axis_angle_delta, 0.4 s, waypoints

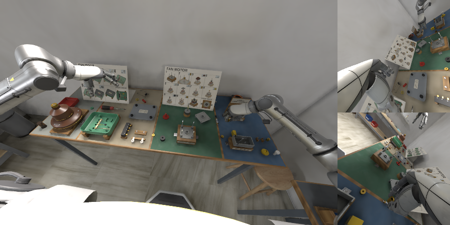R 619 -317 109, 21 -2 -98, 12 99 1, 6, tips 17 38 134, 26 64 136, 6 58 134, -11 46 60. L 540 384 339, 26 8 -96, -71 69 -14, 104, tips 9 10 133, 25 -112 135, 7 -113 135, -11 -113 131. Base. Head 7 49. Camera 132 11 682, 65 8 -75, 13 -99 0

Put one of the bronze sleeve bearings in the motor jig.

right position: -3.1 8.6 2.6; rotation: -0.08 -0.73 0.67 11.4; gripper: 0.0; thumb: 0.0 0.9 -0.3; index: -0.2 -0.8 -0.3; middle: 0.0 -0.1 -0.1; ring: 0.0 0.0 0.0
left position: 0.1 0.0 0.0; thumb: 0.0 0.0 0.0; middle: 0.0 0.0 0.0
base: 0.0 0.0 0.0
